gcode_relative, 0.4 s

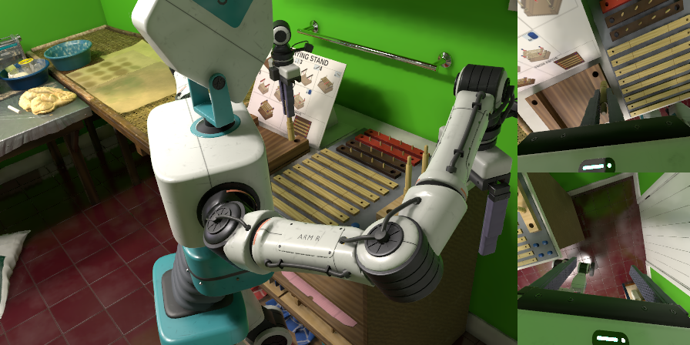R 439 -301 319, 0 0 -100, 0 -100 0, 128. L 348 498 180, 0 -1 -100, 17 -98 1, 15. Base. Camera 1 -882 923, 13 82 -56, 96 -24 -13

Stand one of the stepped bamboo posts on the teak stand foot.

T2 G91 G1 X-32.0 Y91.0 Z-0.8 A0.4 B-0.4 C0.4 S0.4
